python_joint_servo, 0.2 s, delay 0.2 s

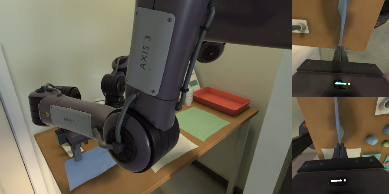R joints 35 -10 -55 48 -60 -65 25, 419 107 129, 1 -1 -100, 100 -7 1, 2. L joints 3 9 9 83 -64 -81 -39, 430 263 129, 1 0 -100, -100 7 -1, 2. Torso joints 943. Base. Camera -71 437 556, 65 -63 -41, -70 -72 -1
right.servo_j([0.606, -0.181, -0.968, 0.841, -1.050, -1.127, 0.428])
right.gripper.move(0.002)
left.servo_j([0.044, 0.149, 0.150, 1.444, -1.116, -1.411, -0.689])
left.gripper.move(0.002)
torso.move(0.943)
base.move(0.000, 0.000, 0.000)

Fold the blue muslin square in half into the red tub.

right.servo_j([0.542, -0.073, -1.008, 1.058, -1.059, -1.193, 0.523])
right.gripper.move(0.000)
left.servo_j([-0.031, 0.193, 0.069, 1.560, -1.060, -1.324, -0.670])
left.gripper.move(0.000)
